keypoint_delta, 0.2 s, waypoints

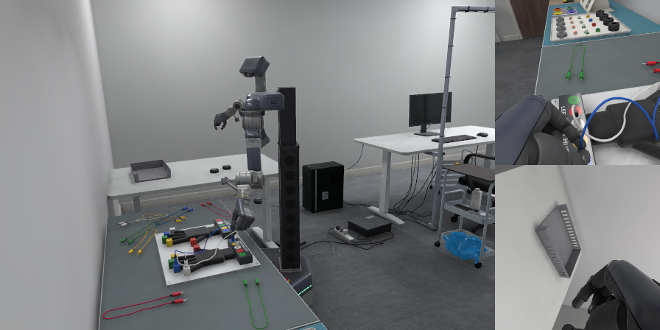R -213 376 2510, -19 76 62, -96 0 -29, 11, tips 15 28 124, 15 65 125, 6 44 74, -10 40 66, -21 39 59. L -82 614 1314, -45 86 -25, -49 0 87, 0, tips 16 -40 124, 17 -55 125, 7 -45 63, -10 -42 56, -22 -42 51. Base. Camera 1451, -1 25 97, 100 4 0

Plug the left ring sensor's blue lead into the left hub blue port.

R500500500495501499504501502t500500500i500500500m500500499r500500500l500500500 L501499500499499500499499500t500500498i500501498m500500505r500501505l501501505
